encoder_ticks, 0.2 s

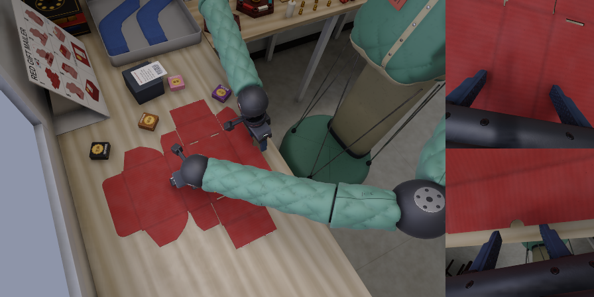R joints 82 28 -102 107 90 -72 79, 636 35 833, -18 13 -98, -2 -99 -13, 60. L joints 80 27 -100 76 102 -58 -50, 896 30 797, -2 -38 -93, -100 6 0, 100. Torso joints 682. Base. Camera 1031 411 1694, -28 -41 -87, -87 49 5
2981,2369,889,3271,3072,1231,2945,60,2956,2352,912,2908,3206,1385,1477,100,682,0,0,2048

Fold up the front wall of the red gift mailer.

2994,2366,896,3255,3083,1218,2928,60,2946,2348,907,2902,3199,1395,1476,100,681,0,0,2048
